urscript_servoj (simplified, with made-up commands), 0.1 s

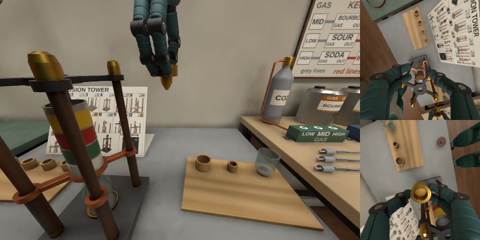R joints 110 31 -73 86 -76 95 93, 427 31 1083, 1 -2 -100, -97 26 -1, 32, tips 0 -25 145, 12 25 147, -12 24 147. L joints 118 80 -85 85 -67 106 8, 451 347 1203, 0 2 -100, 91 -41 -1, 34, tips 0 26 146, 12 -25 147, -12 -25 146. Torso joints 484. Base. Head 1 23. Camera 201 2 1076, 92 2 -39, 2 -100 0
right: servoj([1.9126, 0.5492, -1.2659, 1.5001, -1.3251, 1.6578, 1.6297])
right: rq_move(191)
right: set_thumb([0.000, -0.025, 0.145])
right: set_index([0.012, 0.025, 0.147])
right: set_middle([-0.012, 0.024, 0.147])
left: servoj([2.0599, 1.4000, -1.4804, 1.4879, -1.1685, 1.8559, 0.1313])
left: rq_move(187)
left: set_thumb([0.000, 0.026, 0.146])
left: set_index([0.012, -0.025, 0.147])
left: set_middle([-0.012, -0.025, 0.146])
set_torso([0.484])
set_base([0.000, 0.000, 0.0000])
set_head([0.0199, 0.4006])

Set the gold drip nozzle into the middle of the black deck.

right: servoj([2.0055, 0.4428, -1.2263, 1.3922, -1.2765, 1.7124, 1.5895])
right: rq_move(221)
right: set_thumb([0.000, -0.013, 0.142])
right: set_index([0.012, 0.015, 0.145])
right: set_middle([-0.012, 0.016, 0.144])
left: servoj([2.0593, 1.4009, -1.4805, 1.4884, -1.1683, 1.8550, 0.1308])
left: rq_move(188)
set_base([0.000, 0.000, 0.0004])
